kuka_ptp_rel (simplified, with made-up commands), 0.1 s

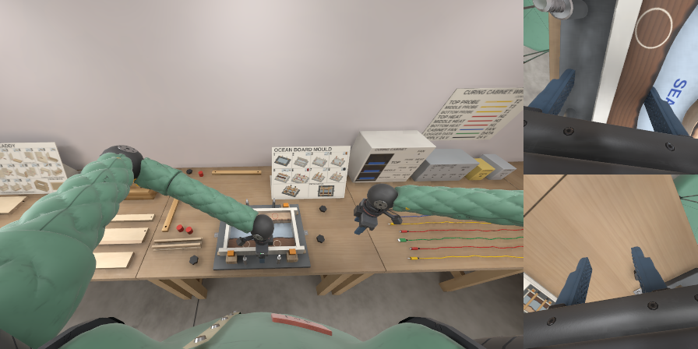R joints 89 76 -124 128 -114 62 -11, 501 -414 141, 0 0 -100, -93 36 0, 51. L joints 73 25 -120 123 54 -69 -160, 438 -3 46, 0 0 -100, 100 2 0, 86. Torso joints 931. Base. Head 0 46. Camera 144 -5 831, 69 0 -72, 0 -100 0

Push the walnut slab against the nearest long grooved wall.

L: PTP_REL {A1 0.08, A2 0.03, A3 0.03, A4 -0.24, A5 0.17, A6 0.15, A7 -0.27}
L: GRIP(85.5)
